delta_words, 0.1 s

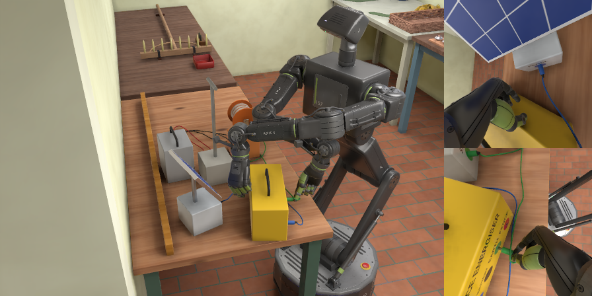R 241 1016 1270, -47 68 -57, 0 64 77, 0, tips 15 42 124, 16 56 126, 6 44 69, -10 40 61, -21 40 55. L 50 955 1246, 39 88 27, 45 -43 78, 16, tips 15 -25 124, 15 -68 125, 6 -44 75, -10 -40 66, -21 -39 60. Base. Camera 1891, -2 53 85, 100 3 0

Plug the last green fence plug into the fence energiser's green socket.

R left 13 down 1 tipaway 0t506542474i510457471m500500498r500500497l500500499 L right 6 up 1 near 1 tipaway 0 open 1t499501500i500500500m500501500r500500501l501500500 B500500500
